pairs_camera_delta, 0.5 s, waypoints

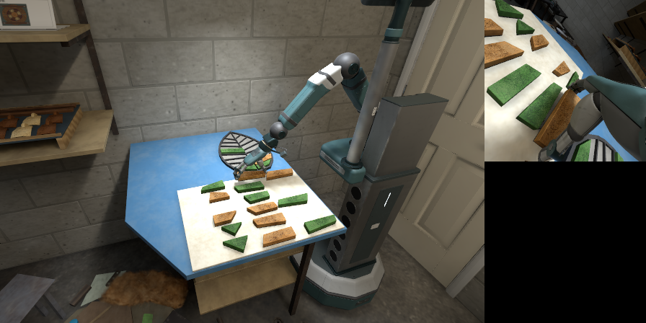R 40 63 1104, -6 80 60, -94 15 -30, 96, tips 15 -24 116, 22 117 118, 4 116 120. Base. Camera 711, 2 -84 -54

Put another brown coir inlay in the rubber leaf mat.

position x=+0 y=+0 z=+0 rotation rx=-0.1 ry=-0.1 rz=+0.0 thumb thumb_x=-1 thumb_y=+5 thumb_z=+2 index index_x=+0 index_y=-10 index_z=+4 middle middle_x=+0 middle_y=-5 middle_z=+1 | base forward=+27 left=+0 turn_left=+0.0
